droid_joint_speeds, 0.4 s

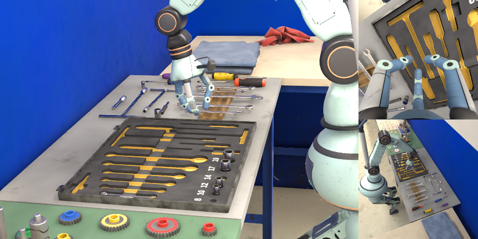R joints 2 14 114 0 55 -37, 346 -14 887, -25 1 -97, 80 56 -20, 29, tips 0 -22 147, 20 11 146, -19 11 147. Torso joints 197. Base. Camera 20 1507 1423, 23 -91 -34, -97 -23 -5

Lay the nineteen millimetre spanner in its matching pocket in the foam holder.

[0.57, 0.25, -0.35, -0.14, 0.36, -0.02, 0.79, 0.000, 0.000, 0.000, 0.000, 0.000, 0.000, 0.000, 0.000, 0.000, 0.000, 0.000, 0.000, 0.000]
